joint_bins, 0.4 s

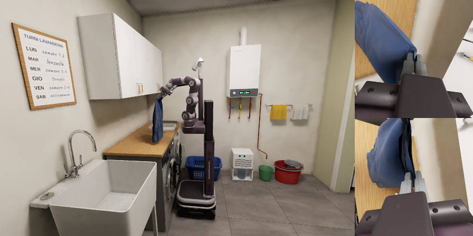R joints -9 -19 -9 124 40 43 -115, 370 -44 1378, 60 53 -60, 70 1 71, 9. L joints -32 -19 -4 115 -33 53 136, 381 102 1375, 71 7 -70, 70 0 72, 6. Torso joints 776. Base. Camera -83 1735 1484, 16 -97 -19, -99 -15 -3

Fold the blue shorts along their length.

128 128 128 128 128 128 128 15 128 128 128 128 128 128 128 19 128 128 128 128
